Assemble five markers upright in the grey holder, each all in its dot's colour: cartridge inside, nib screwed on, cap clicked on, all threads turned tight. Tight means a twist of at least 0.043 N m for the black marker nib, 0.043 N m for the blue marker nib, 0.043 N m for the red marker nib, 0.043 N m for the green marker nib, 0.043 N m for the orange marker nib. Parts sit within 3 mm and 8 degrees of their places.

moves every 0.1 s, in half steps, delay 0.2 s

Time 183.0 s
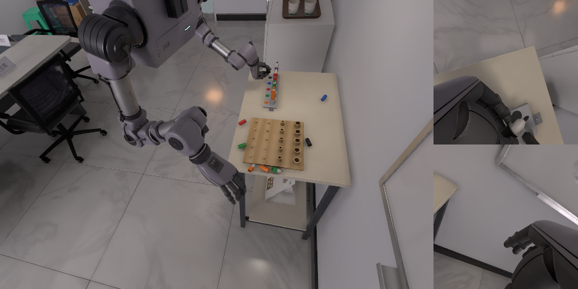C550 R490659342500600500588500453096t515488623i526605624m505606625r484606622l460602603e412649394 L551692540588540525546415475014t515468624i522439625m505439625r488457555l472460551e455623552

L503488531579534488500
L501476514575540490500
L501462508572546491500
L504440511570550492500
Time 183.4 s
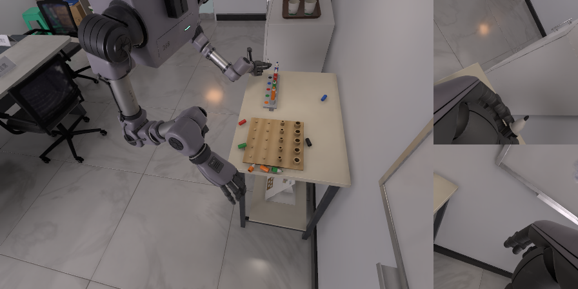C550 R490659342500600500588500453096t515488623i526605624m505606625r484606622l460602603e412649394 L553690550597515518524446419014t515468624i522439625m505439625r488457555l472460551e451629544

L510422515564550492500
L515420511553546492500
L518436502540538493500
L512474497525524497500
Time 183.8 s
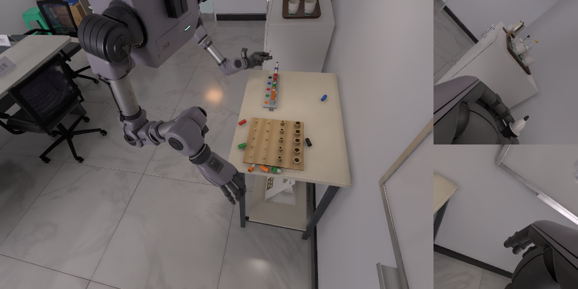C550 R490659342500600500588500453096t515488623i526605624m505606625r484606622l460602603e411649394 L555675551599509488490488401014t515468624i522439625m505439625r488457555l472460551e454618557

L505508496512512497500t501487496i500506498m500506498
L501518497t500490497i500505498m500505498
hold
L500500500500500500500
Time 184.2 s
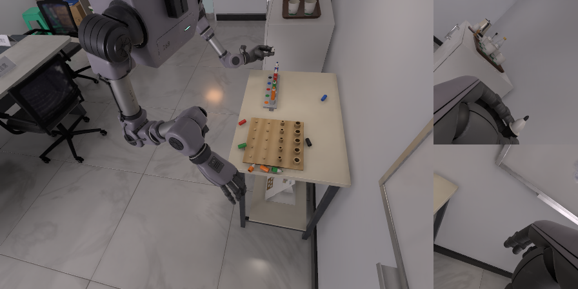C550 R490659342500600500588500453096t515488623i526605624m505606625r484606622l460602603e412649394 L556673550597509478478500403015t515468624i522439625m505439625r488457555l472460551e457614560

Lt501489497
L501500497
L509506490501500504500
L517510483500500506500
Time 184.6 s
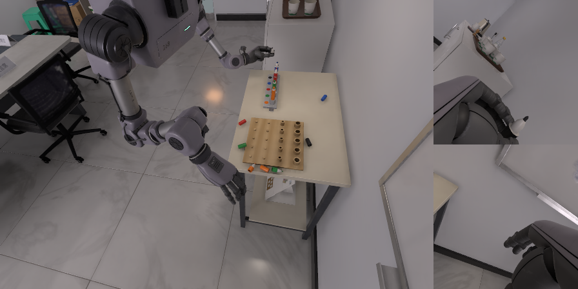C550 R490659342500600500588500453096t515488623i526605624m505606625r484606622l460602603e412649394 L556673550597509478478500403015t515469624i522439625m505439625r488457555l472460551e456615559

L519512477501500508500
L518512476503500507500
L518512476503500507500
L517514478501500508500
